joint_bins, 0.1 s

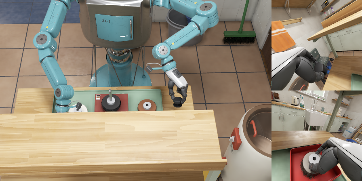R joints 80 19 -80 53 -143 51 -83, 748 -170 51, 29 35 -89, 78 -63 1, 21, tips 15 21 124, 15 71 125, 6 45 63. L joints 125 46 -116 103 49 -85 119, 628 328 258, 40 7 -91, -53 -79 -29, 19, tips 15 -24 124, 15 -71 125, 6 -45 63. Torso joints 262. Base. Camera 1506 192 1572, -57 -3 -82, -7 100 1

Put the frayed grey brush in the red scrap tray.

128 128 128 128 128 128 128 68 128 126 128 128 130 128 128 128 129 128 128 128 128 128 128 128 11 128 128 128 128 128 128 128 128 128 128 128 128 128
